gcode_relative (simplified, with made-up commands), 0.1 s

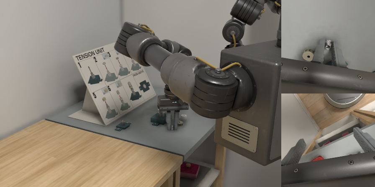R 306 -124 191, -10 -10 -99, -10 99 -9, 110. L 492 12 15, 0 0 -100, 47 88 0, 16. Camera -559 951 637, 76 -57 -33, -60 -80 1

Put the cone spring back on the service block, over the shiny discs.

T2 G91 G1 X2.3 Y-0.2 Z15.1 A0.0 B0.0 C0.0 S13.5
